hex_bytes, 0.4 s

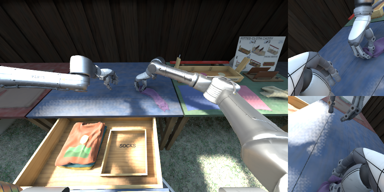R -23 483 546, 1 100 -6, -97 2 23, 2, tips 18 46 132, 25 63 135, 6 65 135, -11 61 131. L -199 393 485, 4 99 10, -36 10 -93, 35, tips 14 -25 135, 25 -76 136, 6 -76 135, -12 -77 132. Base. Head 0 45. Camera 1301, 0 71 70, 100 0 0

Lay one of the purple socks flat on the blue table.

7FE8037D67707F97F9FFF80080E7F97FF7E87F98017EF7F78007F1801800800800800800800A91800800800800800800800800800800800800800800800800800
